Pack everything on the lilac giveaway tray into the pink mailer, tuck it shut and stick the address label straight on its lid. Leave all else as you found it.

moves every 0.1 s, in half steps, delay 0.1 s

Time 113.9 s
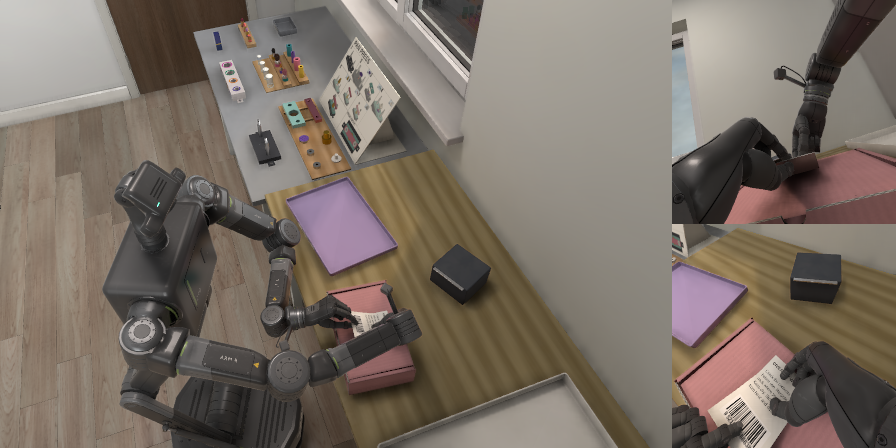C548 R522825441442578523573537557017t515524624i516568624m506543575r490540566l479539560e464773379 L502820439587548490451583473000t516459623i517448624m507455563r490457556l478458551e446818516

hold
Ri498504501
R495504498
Ri498505501
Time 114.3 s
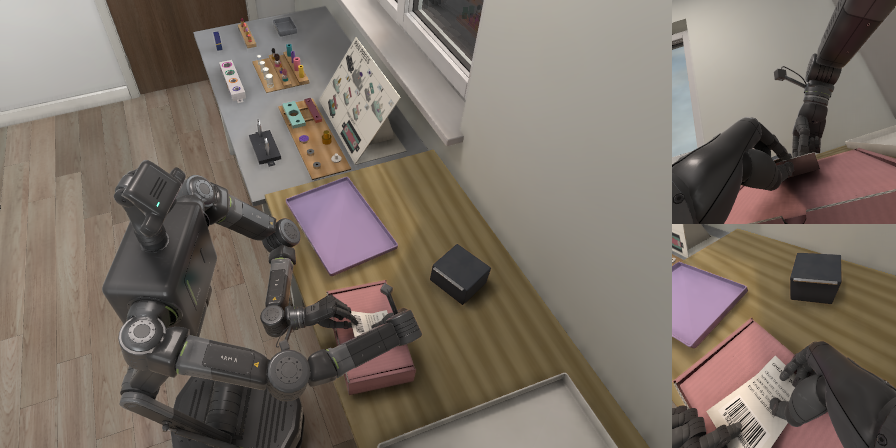C548 R522825441443579523573537557016t515524624i515567625m506543575r490540566l479539560e464773379 L502820439587549489451583473000t516459623i517448624m507455563r490457556l478458551e446818516

Ri499506501
Lt503493497
Ri499506501
Ri498507501 L499498498
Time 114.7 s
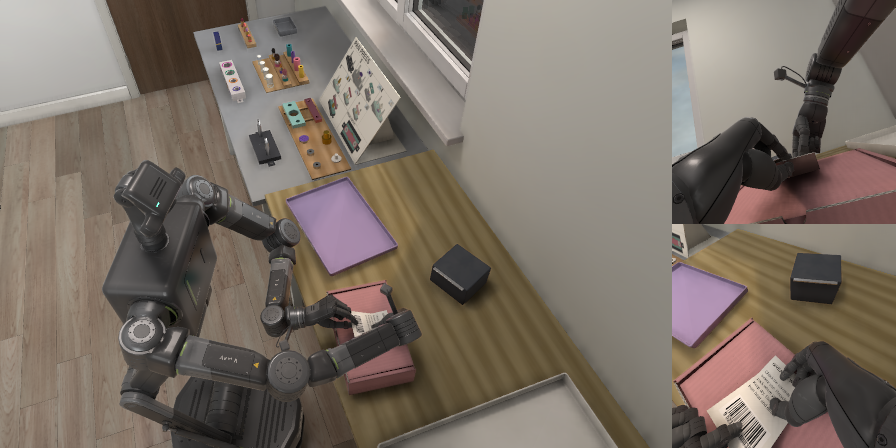C548 R522825441443579523573537557017t515524624i515567625m506543575r490540566l479539560e464773379 L502820439587549490451583473000t516459623i517448624m507455563r490457556l478458551e446818516

hold
Ri498508501
hold
Ri498509501
hold
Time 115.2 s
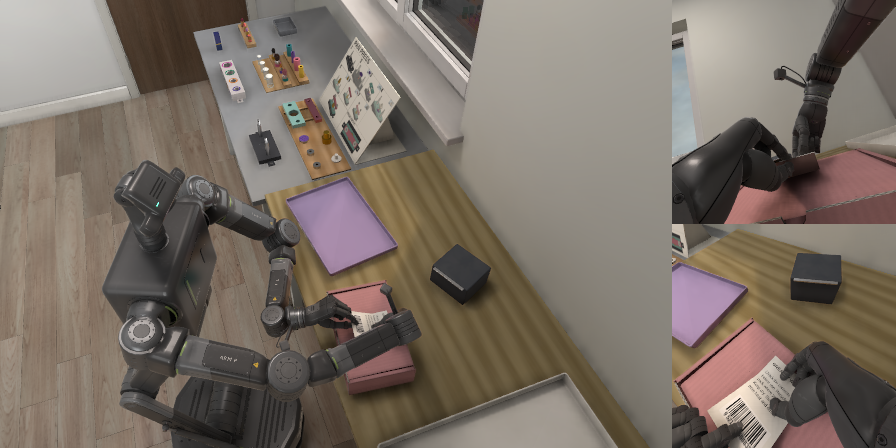C548 R522825441443579523573537557017t515524624i515568625m506543575r490540566l479539560e464773379 L502820439587548490451583473000t516459623i517448624m507455563r490457556l478458551e446818516

Lt501496499i500504499
Ri498510501 Lt500499500i500501500
Lt500501500i500499500
Lt500502500i500498500
Ri499511501 Lt501503500i500498500
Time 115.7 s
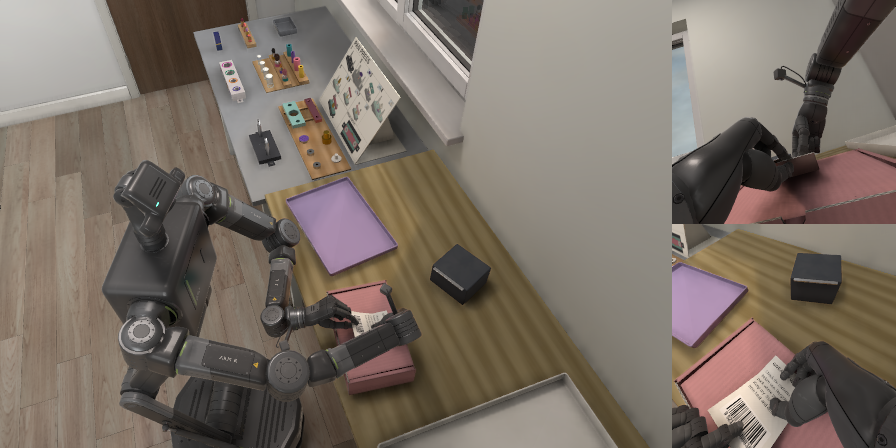C548 R522825441443579523573537557017t515524624i515568625m506543575r490540566l479539560e464773379 L502820438587548489451583473000t515460623i517447625m507455563r490457556l478458551e446818516

Lt501503500i500497500
Lt501508500i499493500m500501504r500501504l500501503
Ri498512502 Lt501510501i499493500
Lt501510501m500501508r500502507l501502506
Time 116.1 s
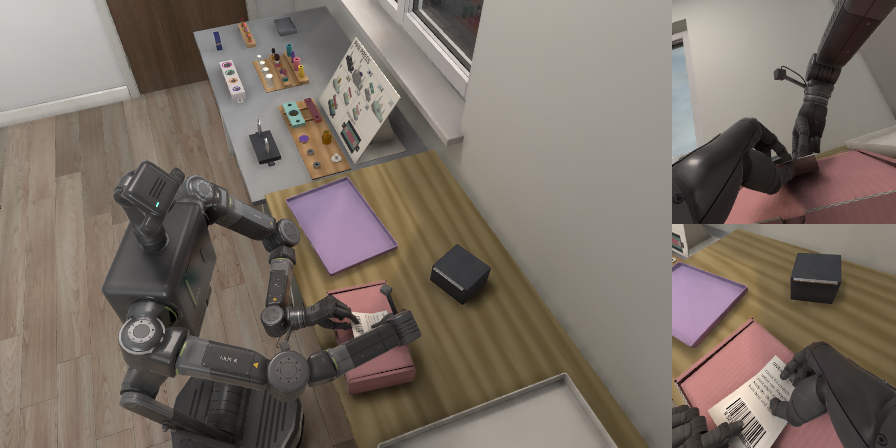C548 R522825441443579523573537557017t515524624i516568625m506543575r490540566l479539560e464773379 L502820438587548490451583473001t514465623i517442625m507456565r490458558l478459552e446818516

Lt502508502i499497501m500500505l500501503
Lm500499504r500499503l500500503
Ri497513501 L497498499i499499500m500500502r500500502l500500502
L496496499t503501500m499500502r500500502e506496500
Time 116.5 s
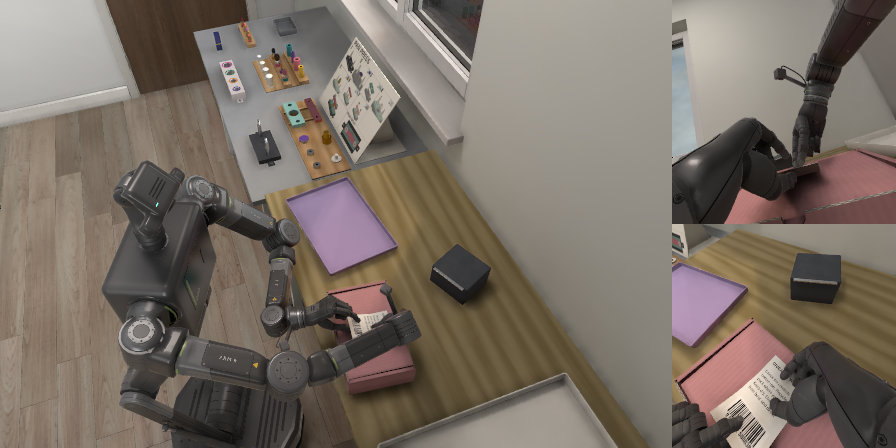C548 R522825441443579523573537557017t515524624i515568626m506543575r490540566l479539560e464773379 L502820439587548490451583473013t513474625i515437626m507456571r490459563l478460557e446818516

L491496499t504499500r500501502
L489496498m500500502l501500501
Ri498514501 L479496494t503497500
L468494492
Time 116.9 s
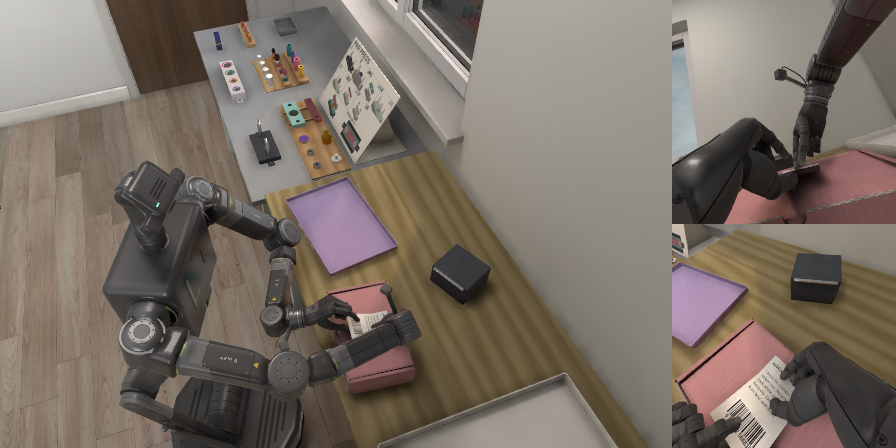C548 R522825441442578523573537557017t515524624i515568625m506543575r490540566l479539560e464773379 L502820439587548490451583473012t515474625i515437625m506456573r490459565l479460558e447818516

Ri498515501 L454492490t502497499l500501501
Ri497515501 L452490491t499498499e469526489
L450484490t498498500e453538486
L458484493e454536488
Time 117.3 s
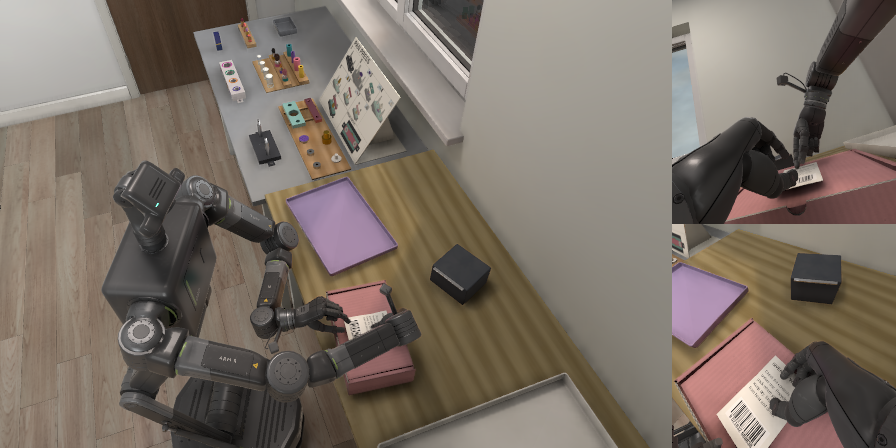C548 R522825440443579523573537557018t515524624i515569625m506543575r490540566l479539560e464773379 L493818436587549489451583473009t516470624i515437625m507456574r490459566l479461559e441823513

Ri497514500 L476488498e475520494
hold
hold
Ri498514501
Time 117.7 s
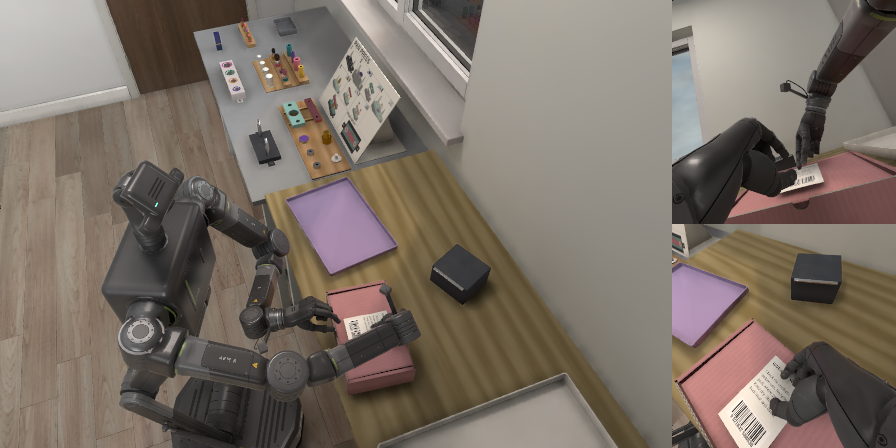C548 R522825441443579523573537557018t515524624i515570625m506543575r490540566l479539560e464773379 L489817436587549489451583473008t515470625i515437625m507456574r490459566l478461559e438826513

hold
hold
L501500502
L503500501
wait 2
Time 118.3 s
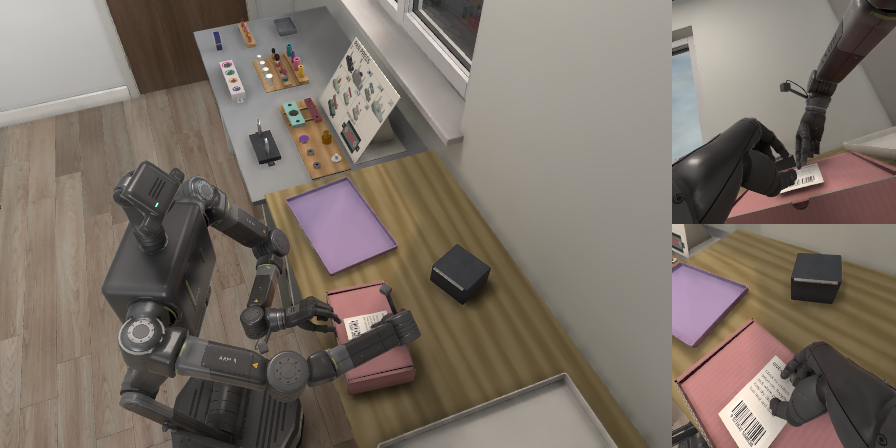C548 R522825441443579523573537557018t515524624i515570625m506543575r490540566l479539560e464773379 L489817436587548490451583473008t515470625i515437625m507456574r490459566l478461559e438826513

Ri497514502
hold
R498506501499500498500 L499498503t500503499i500497500
R496498499501500491500 L495492510t500509499i500491500
R490490497502500480500 L491486518t500514500i500486500
R475484494505500471500i498513500 L488478525t500517500i500483500e486506522
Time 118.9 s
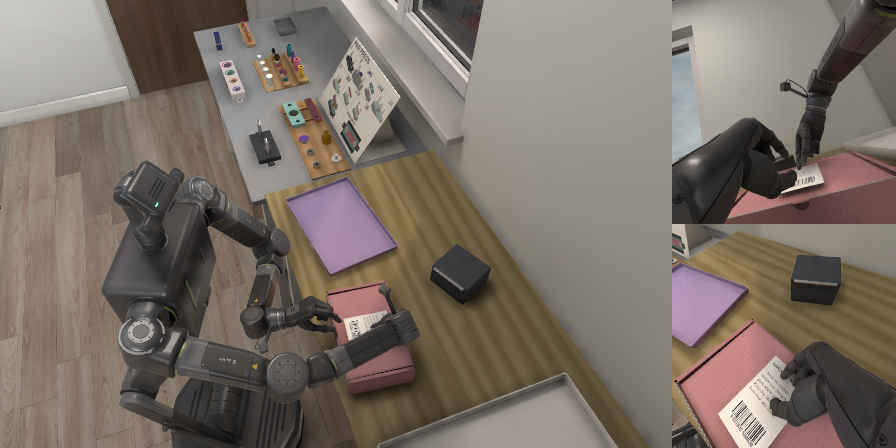C548 R522824440446581524575533558020t515524624i514573627m506543575r490540566l479539560e463773373 L489816437587548489451583473016t515475624i515431625m507456574r490459566l478461559e438825514

R457484491507500464500i499507499 L484474529t500514500i500487500e476512523
R439484487508500461500i501495499 L479468532t500508500e477510527
R430490486508500461500i502489499e448496397 L478466535e490502527
R437502490507500470500i502489499 L479468532
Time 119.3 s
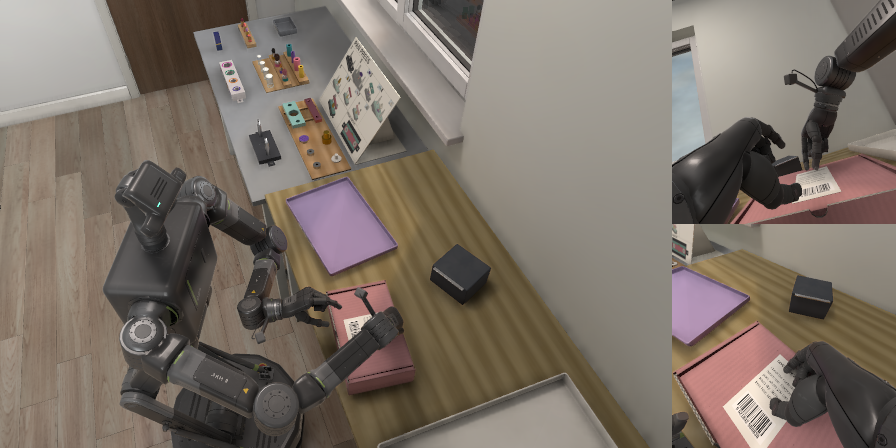C548 R514822438467590528580511558023t515524624i513580626m506543575r490540566l479539560e454773352 L486811442587549489450583473039t515490624i515416625m507456574r490459566l478461559e434827519

R458512495506498481500i501492499 L484474529
R479526501i500496500 L491480524
R492532501 L494486519e487504513
R498522501 L495492510e487506506
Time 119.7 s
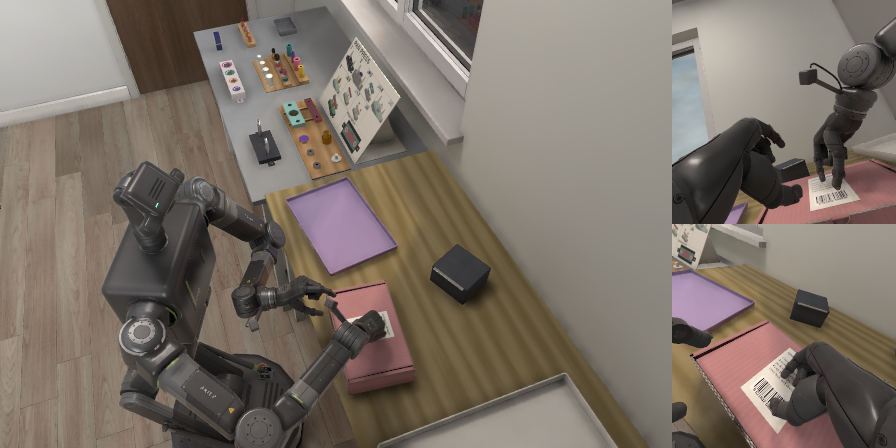C548 R507826437478593531581500559018t515524624i515570625m506543575r490540566l479539560e450776347 L483806448587549489450583473040t515491624i515416625m507456574r490459566l478461559e433827522

R498508501
hold
R498506501498500501500
R498506501
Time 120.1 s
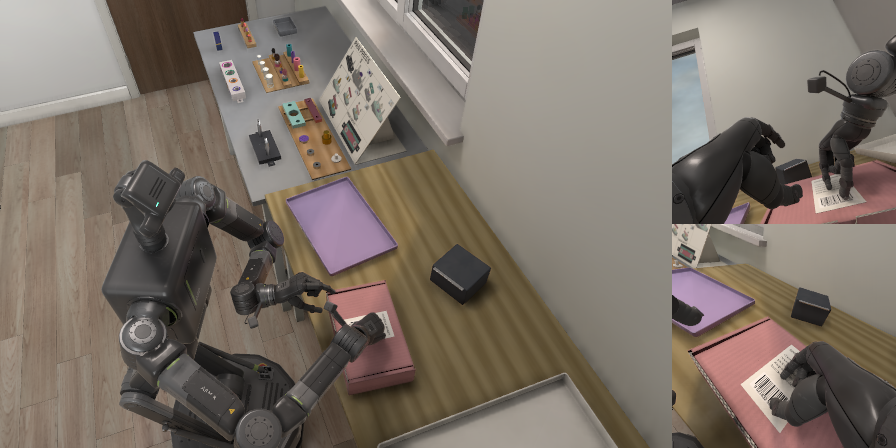C548 R508827437479593531581499559018t515524624i515570625m506543575r490540566l479539560e450776347 L483806448587548489451583473040t515491624i515416625m507456574r490459566l478461559e432827522

hold
hold
R496482499t500494500i500508500 L499492503t500505500i500495500
R497454497t500488500i500515500 L499486503t500510500i500489500
R506424485t500486500i500516499 L498480501t500514500i500486500
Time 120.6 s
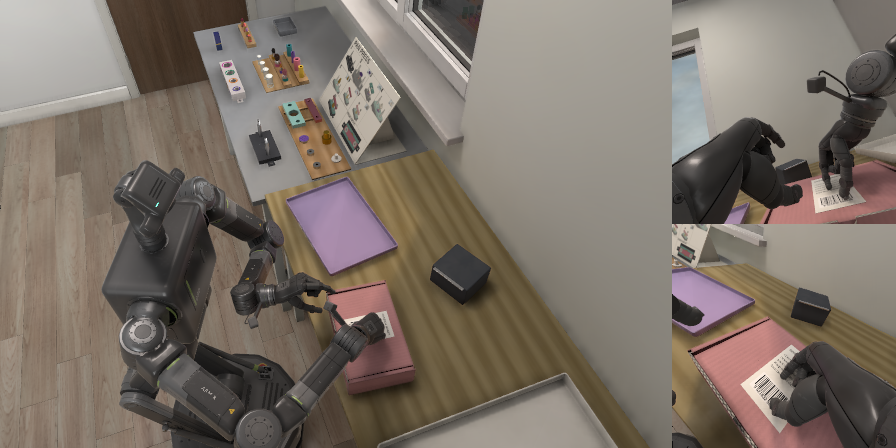C548 R507825437478593530581500559022t515521624i515573625m506543575r490540566l479539560e450774346 L483805448587549489451583473044t515493624i515413625m507456574r490459566l478461559e433827522

R510416467i500509500 L498478501
R516420442i500502500 L498476501
R521430425e481466469 L498476501e495506491
R522440421 L498478501e488510489
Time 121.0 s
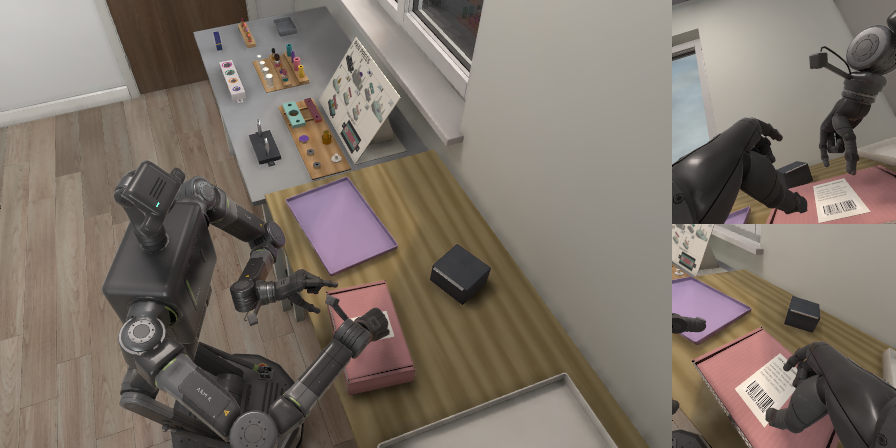C548 R510810429478593530581500559040t515509624i515585625m506543575r490540566l479539560e448768341 L483801448587549489451583473062t515505624i515401625m507456574r490459566l478461559e433827520

R522446427 L498480501e486510490
R518456441 L496482501e493506492
R513468458 L497486503
R506482479
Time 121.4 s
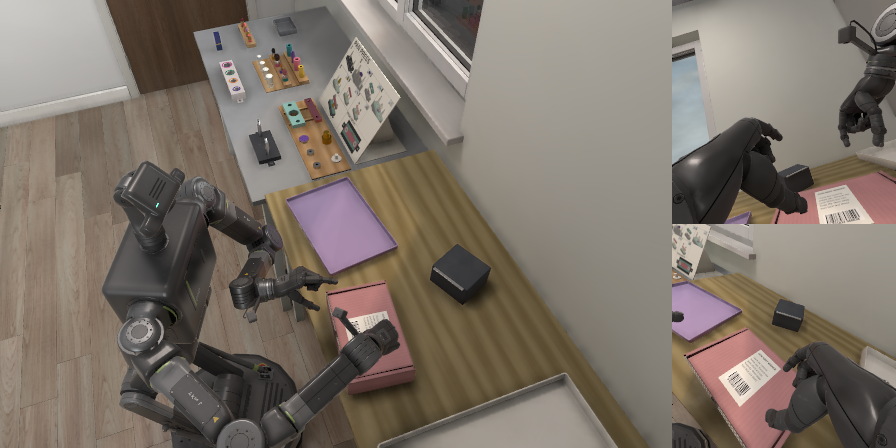C548 R515800415478593531581500559040t515509624i515584625m506543575r490540566l479539560e445764338 L483797448587549489450583473062t515505624i515401625m507456574r490459566l478461559e431829519

L499496503
hold
hold
hold
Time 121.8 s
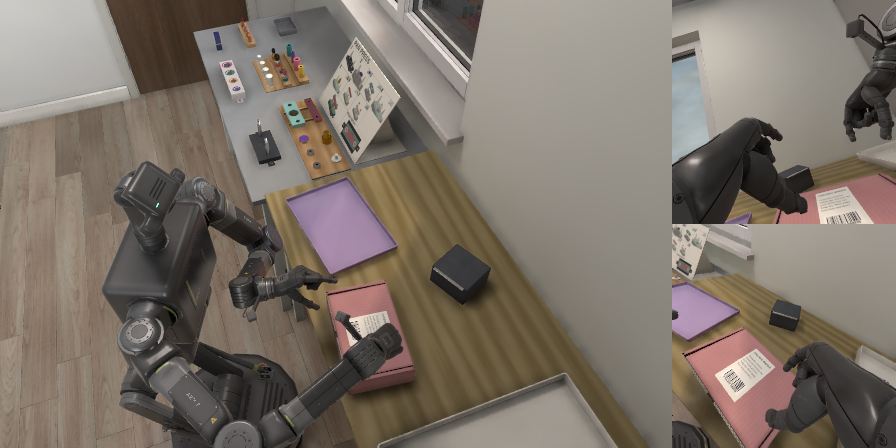C548 R515799413478593530581500559040t515509624i515584625m506543575r490540566l479539560e445764337 L483797448587549489450583473062t515505624i515401625m507456574r490459566l478461559e432829518

hold
L497498503
hold
hold
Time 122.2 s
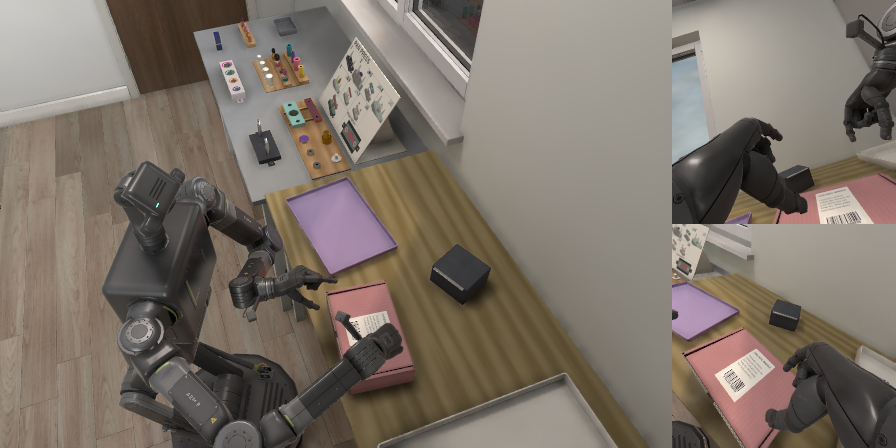C548 R515799413478593530581500559040t515509624i515584625m506543575r490540566l479539560e445764337 L483797448587549489451583473062t515505624i515401625m507456574r490459566l478461559e432829518

L497498503
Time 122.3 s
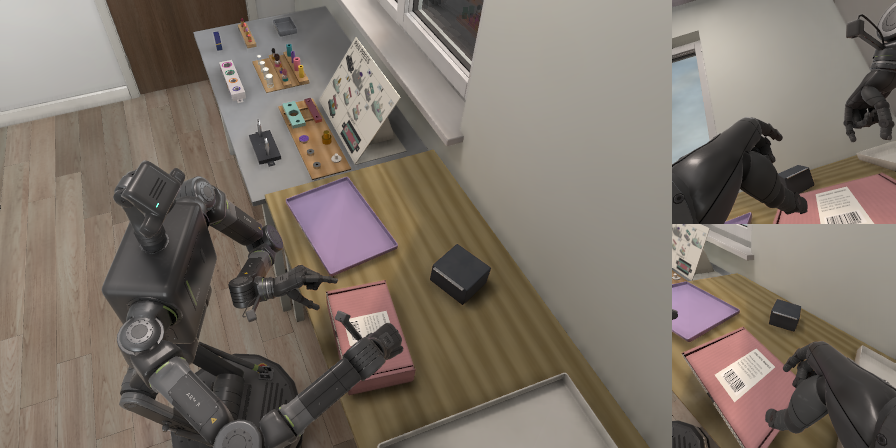C548 R515799413478593530581500559040t515509624i515584625m506543575r490540566l479539560e445764337 L483797448587549489451583473062t515505624i515401625m507456574r490459566l478461559e432829519

hold
hold
hold
hold
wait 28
done
